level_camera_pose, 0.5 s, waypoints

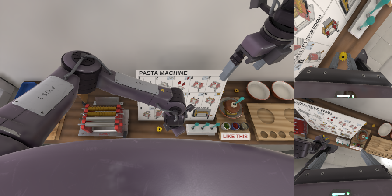R 276 331 258, 0 100 0, 94 0 34, 110. L 130 689 190, 16 98 9, 49 0 -87, 24. Base. Head 0 63. Camera 769, 0 89 45, 100 0 0
R569583315500600500594500534110 L532672298516598509549500413024 B500500500 E500500

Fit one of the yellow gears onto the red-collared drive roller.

R569583315500600500594500535110 L532667298516598508549499413000 B499500500
